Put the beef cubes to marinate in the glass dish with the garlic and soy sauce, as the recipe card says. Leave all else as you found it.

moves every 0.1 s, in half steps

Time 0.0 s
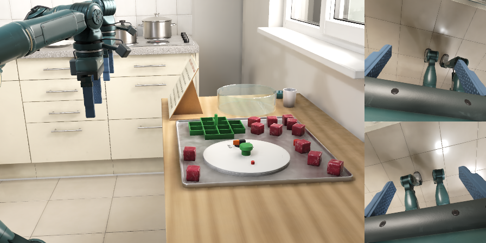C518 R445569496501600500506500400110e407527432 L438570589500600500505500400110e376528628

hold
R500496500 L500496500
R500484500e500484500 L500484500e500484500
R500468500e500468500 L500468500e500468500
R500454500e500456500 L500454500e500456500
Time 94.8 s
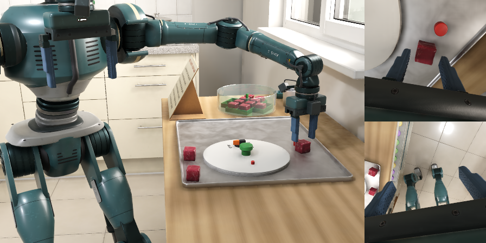C518 R452542449500600499417500444110e377499449 L587611544500600500592500539051e536538596

L500522500
hold
hold
L500500500500500500478
hold
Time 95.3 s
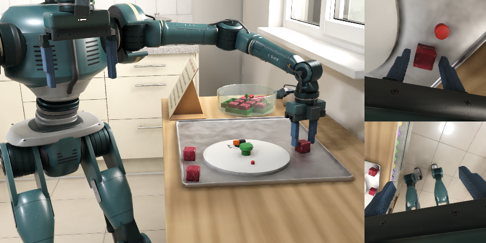C518 R452542449500600499417500444110e377499449 L587615544500600500592500540046e536539596

hold
hold
hold
hold
L500496500
L500482500
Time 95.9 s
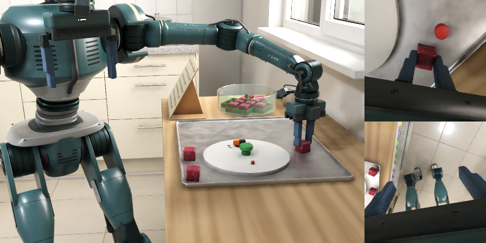C518 R452542449500600499417500444110e377499449 L587615544500600500592501540029e536539596

L500462500e502480506
L499430503
L498408511
L489416543502496499500
L480438575500490500500
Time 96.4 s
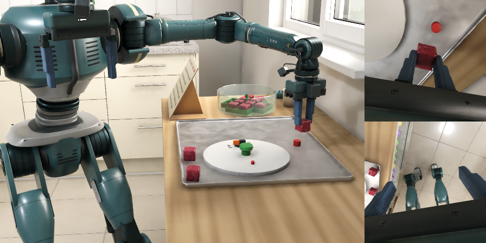C518 R452542449500600499417500444110e378499449 L586598548500600500591500541029e535534602

L474468600500488500500
L471490609500488500500
L469500611501486502500
L470502612501486502500
L470502612500486500500
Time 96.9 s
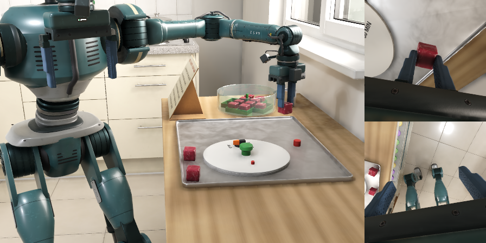C518 R452542449500600499417500444110e378500449 L579594576500600500586500552029e523535626

L470500612500488500500
L470500612501488502500e436518563
L469500611501486502500e435516558
L469502611500486500500e434512552
L470500612501486502500e432508546
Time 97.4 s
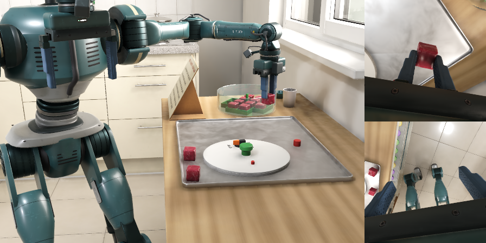C518 R452542449500600499417500444110e378500449 L571594605500600500579500562029e506539644

L471500609500488500500e435508540
L469502611500488500500e439504535
L468502613501486502500e443502530
L470498612500486500500e449502524
L470500612500486500500e451502520
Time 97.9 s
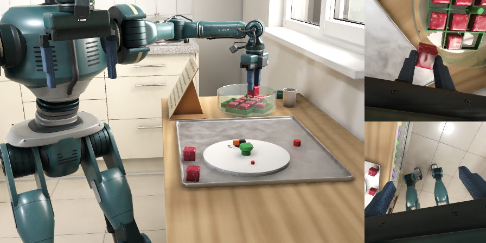C518 R452542449500600499417500444110e378500449 L563594635500600500571500571029e490540652

L471500609500486500500e458500516
L469500611503488501500e463500512
L469500611502488499500
L471500609500486500500
L474500603500488500500
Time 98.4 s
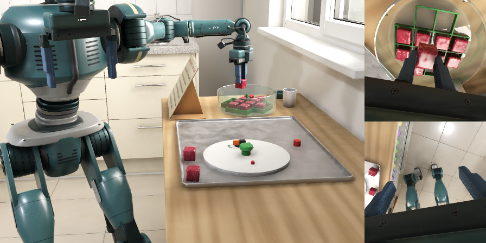C518 R452542449500600499417500444110e377499449 L555594664500600499561500579029e480540656

L479500578500490500500
L486500552e496502500
L495500525e502508499
L500500507503498501500e502506499
Le500496500
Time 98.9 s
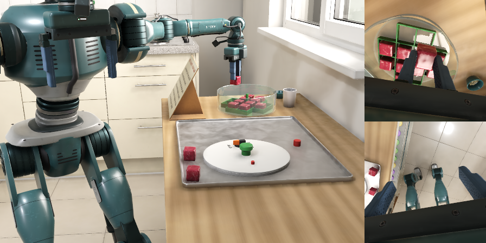C518 R452541449500600499417500444110e377499449 L552594677500600500557500582029e480540656

hold
hold
hold
hold
hold
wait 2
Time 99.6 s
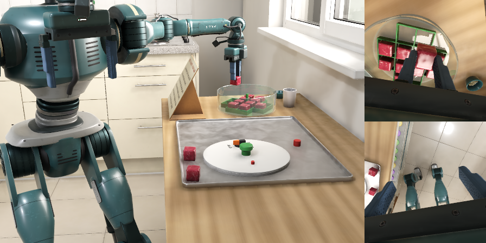C518 R452542449500600499417500444110e378500449 L552594677500600500557500582029e480539656

L498512501
L498528501
L497552502
L496570500
L497576499e501538494
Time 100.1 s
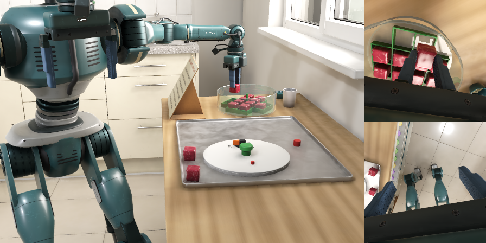C518 R452542449500600499417500444110e378500449 L551604677500600500557500582029e480543656

L500568500
L500548500
L500528500
L500512500
hold
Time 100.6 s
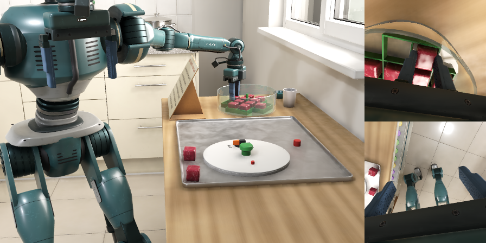C518 R452542449500600499417500444110e377499449 L551615677500600500557500582029e480548655

hold
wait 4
L500500500500500500509
hold
hold
hold
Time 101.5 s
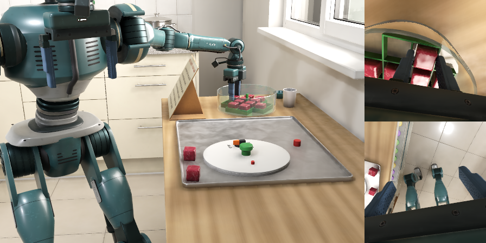C518 R452542449500600499417500444110e377499449 L551615677500600500557500582038e480548655

hold
L500490500
L500472500500500500512
L498444497
L495418489e484466508
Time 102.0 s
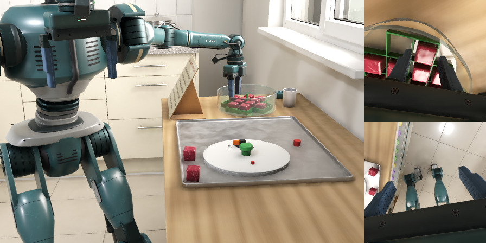C518 R452542449500600499417500444110e378499449 L551611677500600500557500582046e480545655

L488426460500496500500e475478509
L479458420500492500500
L473488396498490501500
L470498388498488501500
L470500388498488501500e473508503
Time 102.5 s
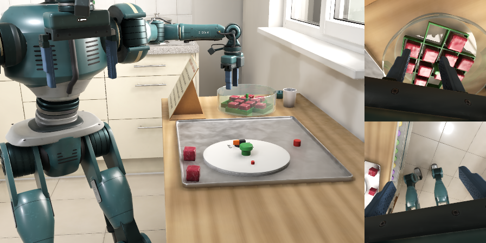C518 R452542449500600499417500444110e377499449 L546599656500600500552500586050e471542657

L470502388500488500500e484510501
L470504388500488500500e493508500
L469504386498488501500e502506499
L469506386498488501500e511508498
L472508387498490501500e519512497
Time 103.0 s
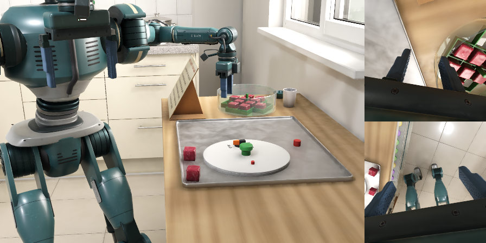C518 R452542449500600499417500444110e378499449 L538599627500600501542499591050e469544658

L472510387498490501500e530512495
L472508387498488501500e542508492
L470508388498488501500e551502491
L470510388500488500500e564504485
L469510389500488500500e576502477
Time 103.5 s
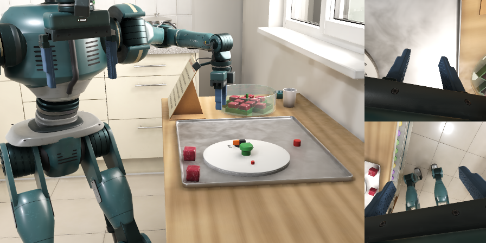C518 R452542449500600499417500444110e377499449 L530601600500600500534500594050e481546655

L469508389498488501500e585500469
L467508390498488501500e593498459
L464508392500488500500e601492446
L457508392500490500500e607482433
L453508395498490501500e605476423
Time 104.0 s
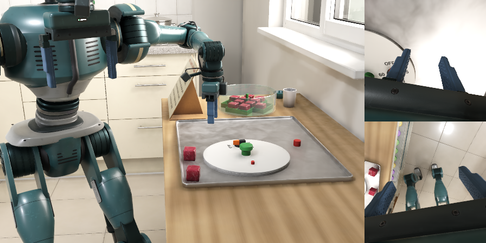C518 R452542449500600499417500444110e377499449 L520604569500600501523499597050e507544642

L452508396497488499500
L449508395497488499500
L445510397498488501500
L446508402498488501500
L456506417498490501500
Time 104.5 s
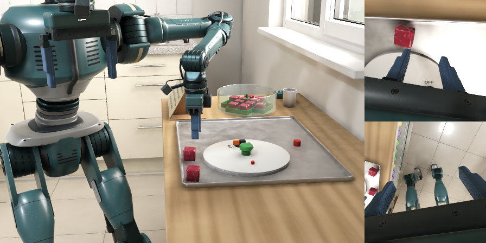C518 R452542449500600499417500444110e378499449 L507606545500600500514500599050e532533610

L468504440498492501500
L483502466
L494502487
hold
L500500500500500500500
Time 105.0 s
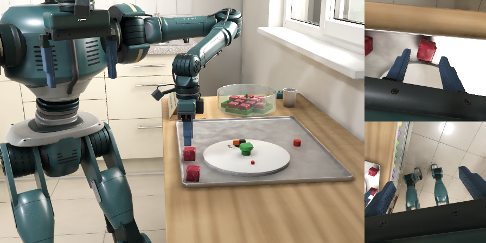C518 R452542449500600499417500444110e378499449 L501607534500600500510500600050e536531597

hold
hold
L502510503500502500500
L505526504500506500500
L505536504500506500500e501506494
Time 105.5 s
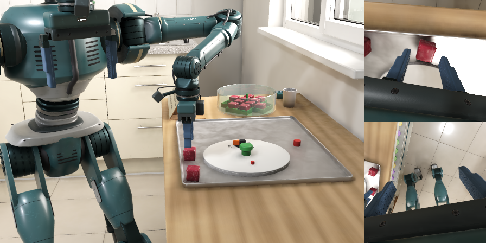C518 R452542449500600499417500444110e377499449 L502609534500600500512500599050e536531597

L502540503500504500500e502504489
L500528500500502500500
hold
L500502500
L500500500500500500479
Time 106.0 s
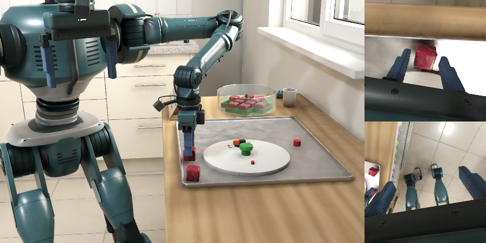C518 R452542449500600499417500444110e377499449 L502615535500600500514500599050e536532595

hold
L500500500
hold
hold
L500490500500500500497
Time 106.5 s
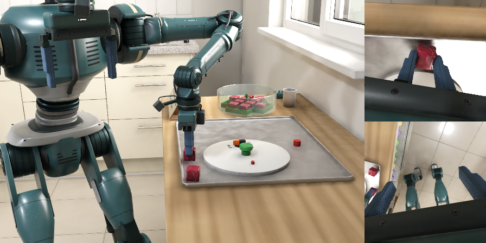C518 R452542449500600499417500444110e377499449 L502615535500600500514500599030e536532595

L500474500
L501444502
L501442502
hold
L500494500
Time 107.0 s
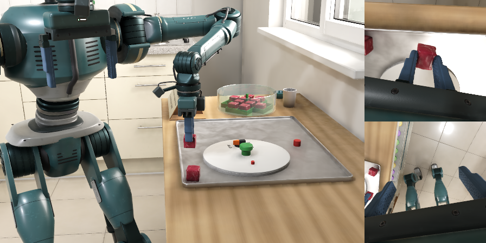C518 R452542449500600499417500444110e377499449 L502605535500600500514500599028e535530599

hold
L500498500
L500484500
L502468503
L519450521500502500500
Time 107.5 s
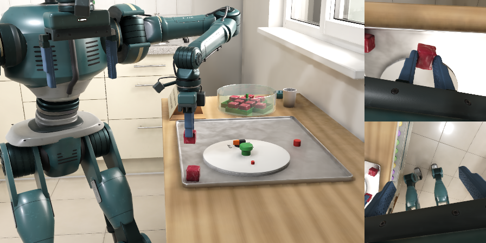C518 R452542449500600499417500444110e378499449 L502602535500600500514500599028e535530601

L540442543500506500500
L560458566500508500500
L571482580500510500500
L575498587500510500500
L575502587502512499500e429552589
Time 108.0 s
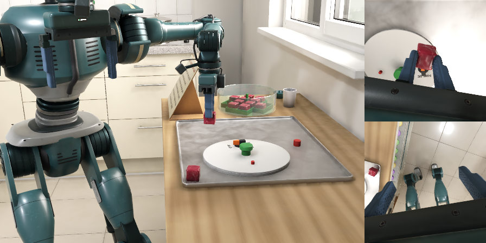C518 R452542449500600499417500444110e377499449 L520593554500600499522501598028e522538627

L575502590502512499500
L571500592502510499500
L567500597502510499500
L563500597502512499500e437526543
L560502597502512499500e444524534
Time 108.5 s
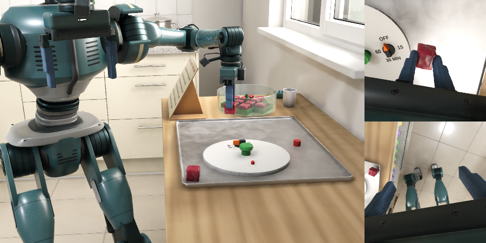C518 R452542449500600499417500444110e377500449 L537594579500600500532500595028e504548644

L557502599500510500500e449506531
L555500600500510500500e456486528
L554498601502512499500e465488520
L555498600502512499500e472494516
L554500601502510499500e480498510
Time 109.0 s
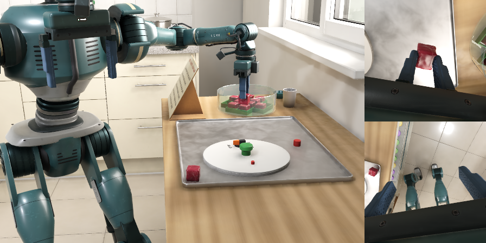C518 R452541449500600499417500444110e377499449 L551593602500600500540500592028e493547650

L554502601502510499500e487500506
L555500600500512500500e497494502
L555500600499512498500e504492500
L555500600501512497500e514490496
L555500600502512499500e522490490
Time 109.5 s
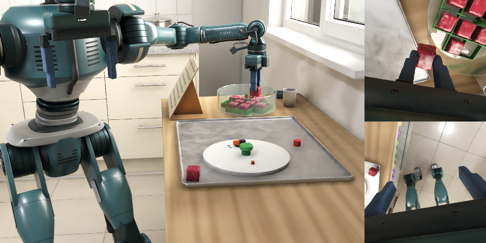C518 R452542449500600499417500444110e377499449 L566594632500600499550501587028e493546650

L555500600502510499500e533486485
L555500596502510499500e537486481
L551500591502510499500e548486474
L541500571502508499500
L529500548502506499500
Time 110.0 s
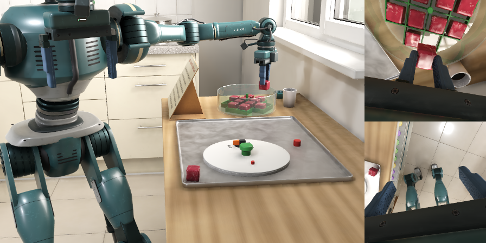C518 R452542449500600499417500444110e377499449 L578594655499600499556501583028e503543645

L517498522
L507498507502502499500
L503500501
hold
hold
L502510499
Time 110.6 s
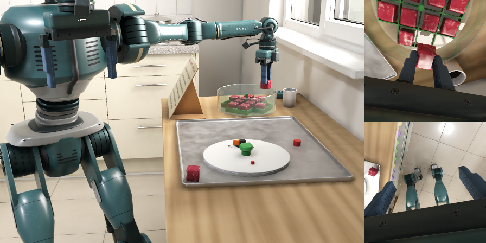C518 R452542449500600499417500444110e377499449 L580594657500600500557500582028e506542643

L501524502
L501548502
L501568502
L501574502
L502568499e508528490
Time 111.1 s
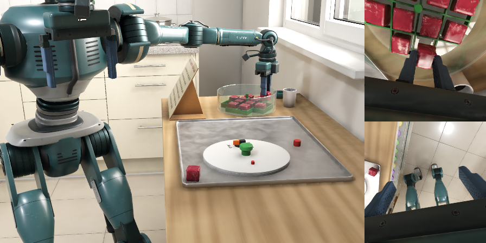C518 R452542449500600499417500444110e377499449 L580607657500600500557500582028e507544642

L502548499e502522492
L500530500
hold
L500504500
L502500499
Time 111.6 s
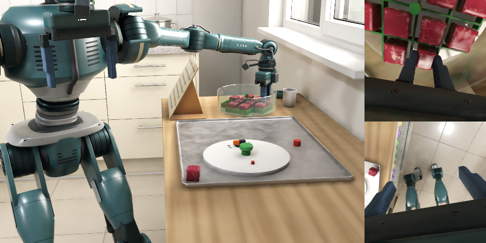C518 R452542449500600499417500444110e377499449 L580615657500600500557500582028e508548641

hold
L500500500500500500510
hold
hold
hold
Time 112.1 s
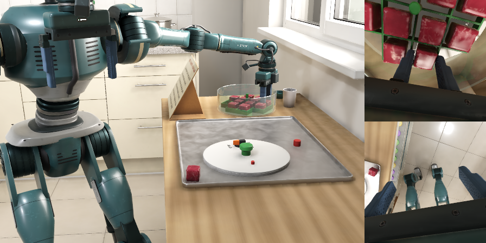C518 R452542449500600499417500444110e377499449 L580615657500600500557500582038e508548641

L500498500
L500484500
L500466500500500500513
L497438495
L492416484
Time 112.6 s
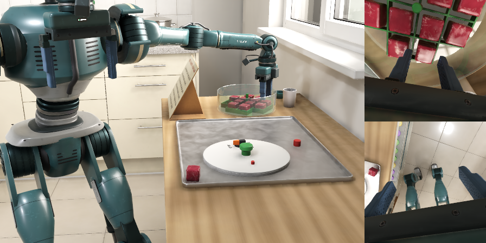C518 R452542449500600499417500444110e378499449 L580608657500600500557500582050e507545642

L477434453500496500500e462490527
L461470421500492500500e449508531
L451492403500492500500e451516527
L450500397500492500500e463514519
L449504395498490501500e473512513
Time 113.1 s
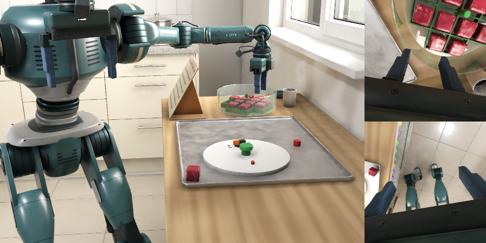C518 R452541449500600499417500444110e378499449 L572598640501600501553499585051e496546649

L448506393499490503500e481510508
L449506395498492501500e491506504
L450506394498492501500e494508502
L449508395498490501500e505506497
L450508394498490501500e513502494
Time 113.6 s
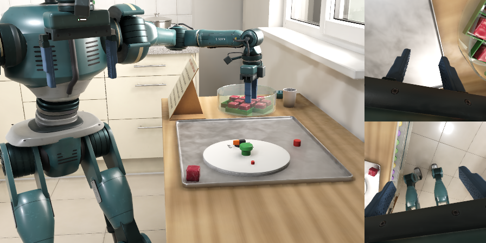C518 R452542449500600499417500444110e378499449 L557600610501600501545499589051e493547650

L449510395498492501500e521502489
L450506394498492501500e531502482
L452506396498492501500e541496476
L452508396500490500500e548490474
L450508397500490500500e555486467
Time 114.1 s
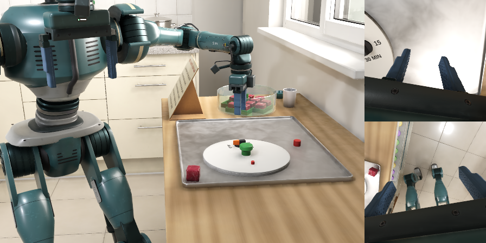C518 R452542449500600499417500444110e377499449 L545601585500600500539500592051e502546645

L450506397498492501500e563480457
L451506398498492501500e568478447
L452506396498490501500
L452506396498490501500
L450506397500492500500
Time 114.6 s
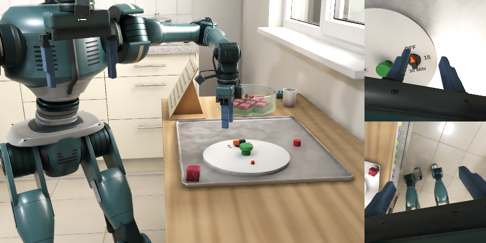C518 R452542449500600499417500444110e378499449 L530603556500600500531500595051e521539629

L450506397500492500500
L452506396498490501500
L452506396498490501500
L450506397498490501500e538464371
L450506397498492501500
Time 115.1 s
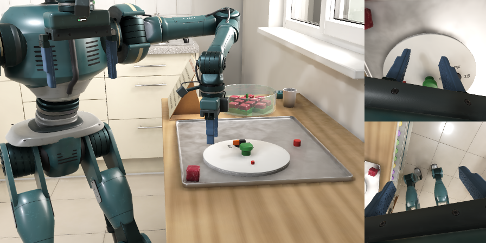C518 R452542449500600499417499444110e378500449 L517605529500600501523500597051e536529598

L452504396500492500500
L451506398500492500500
L452506404497492499500
L463504424497494499500
L475502450498496501500
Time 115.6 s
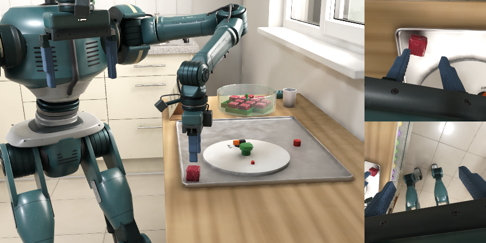C518 R452542449500600499417500444110e378500449 L505607504500600500516500599051e536526567

L488502474
hold
hold
hold
hold
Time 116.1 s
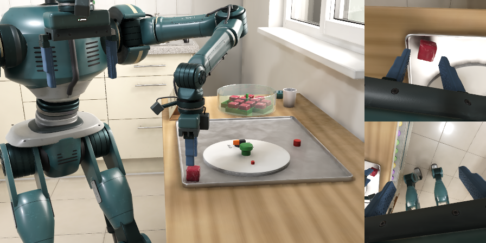C518 R452542449500600499417500444110e378500449 L503607501500600500515500599051e535526564

L505514504500498500500
L507530507
L506540506500498500500e501512497
L501538502
L500524500
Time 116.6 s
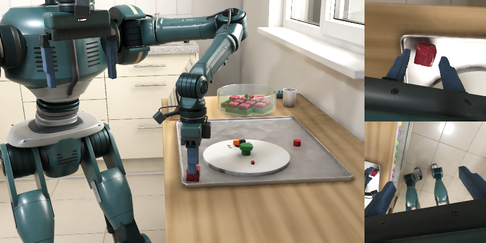C518 R452542449500600499417500444110e378500449 L504614502500600500514500599051e535529563

hold
hold
L500500500500500500478
hold
hold
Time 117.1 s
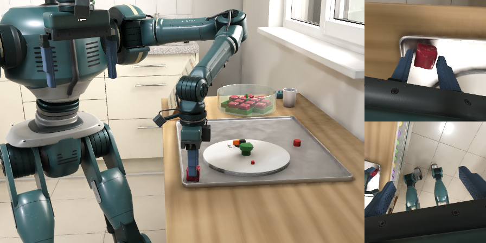C518 R452542449500600499417500444110e378500449 L504615501500600500514500599037e535530563

hold
hold
hold
L500496500
L500482500
L501462502
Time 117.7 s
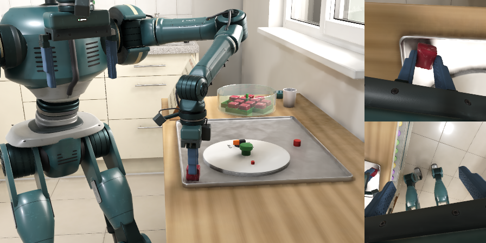C518 R452542449500600499417500444110e378500449 L504614502500600500514500599029e535529563

L502430503
L502408511
L511414538500504500500
L523440573502506499500e507478588
L533470595502508499500e505498611
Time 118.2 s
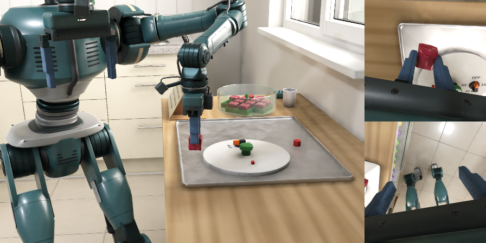C518 R452542449500600499417500444110e378500449 L507595509500600500516500599029e536522576

L537490605500508500500e497518624
L537502609501510502500e486530633
L537500609500510500500
L538500611502510499500
L538500611502508499500
